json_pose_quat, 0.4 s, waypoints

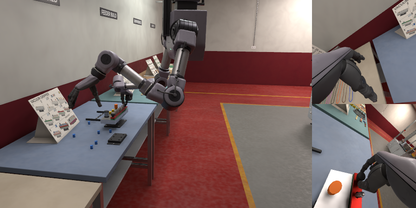R 352 -499 120, 0 0 -100, -57 -82 0, 13, tips 14 27 124, 22 66 126, 5 45 63, -12 43 56, -28 40 51. L 498 375 335, 0 0 -100, -100 0 0, 96, tips 15 12 123, 26 -105 124, 5 -106 125, -16 -106 122, -40 -102 103. Base. Camera 293 1498 615, -9 -97 -24, -100 9 1
{"right": {"position": [0.352, -0.499, 0.120], "rotation": [0.000, 0.954, -0.301, -0.001], "gripper": 0.013, "thumb": [0.014, 0.027, 0.124], "index": [0.022, 0.066, 0.126], "middle": [0.005, 0.045, 0.063], "ring": [-0.012, 0.043, 0.056], "little": [-0.028, 0.040, 0.051]}, "left": {"position": [0.498, 0.375, 0.335], "rotation": [0.000, -0.707, 0.707, 0.000], "gripper": 0.096, "thumb": [0.015, 0.012, 0.123], "index": [0.026, -0.105, 0.124], "middle": [0.005, -0.106, 0.125], "ring": [-0.016, -0.106, 0.122], "little": [-0.040, -0.102, 0.103]}, "base": [0.000, 0.000, 0.000]}

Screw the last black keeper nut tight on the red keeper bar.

{"right": {"position": [0.353, -0.501, 0.120], "rotation": [0.000, 0.990, -0.144, -0.001], "gripper": 0.015, "thumb": [0.014, 0.025, 0.124], "index": [0.022, 0.067, 0.126], "middle": [0.005, 0.044, 0.068], "ring": [-0.012, 0.042, 0.060], "little": [-0.027, 0.038, 0.055]}, "left": {"position": [0.498, 0.375, 0.336]}}
